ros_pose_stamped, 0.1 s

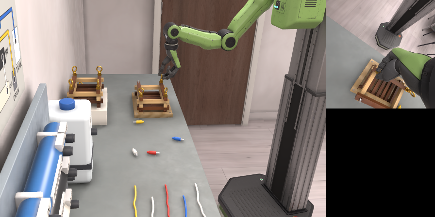R 595 -174 127, 59 -8 -80, -79 15 -59, 6, tips 16 35 126, 22 55 126, 4 58 127, -10 40 66. Base. Camera 1123 1484 784, -28 -86 -43, -96 29 5
pose: {position: {x: 0.5954, y: -0.1745, z: 0.1266}, orientation: {x: -0.610, y: 0.728, z: -0.233, w: 0.208}}
gripper: {position: 0.0061}
thumb: {thumb_x: 0.0156, thumb_y: 0.0353, thumb_z: 0.1255}
index: {index_x: 0.0216, index_y: 0.0552, index_z: 0.1261}
middle: {middle_x: 0.0041, middle_y: 0.0576, middle_z: 0.1273}
ring: {ring_x: -0.0100, ring_y: 0.0401, ring_z: 0.0655}
base: {forward: 0.0000, left: 0.0000, turn_left: 0.000}

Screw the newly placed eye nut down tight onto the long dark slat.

pose: {position: {x: 0.5967, y: -0.1738, z: 0.1265}, orientation: {x: -0.510, y: 0.802, z: -0.254, w: 0.180}}
gripper: {position: 0.0000}
thumb: {thumb_x: 0.0156, thumb_y: 0.0577, thumb_z: 0.1176}
index: {index_x: 0.0209, index_y: 0.0461, index_z: 0.1229}
middle: {middle_x: 0.0046, middle_y: 0.0491, middle_z: 0.1239}
ring: {ring_x: -0.0100, ring_y: 0.0401, ring_z: 0.0656}
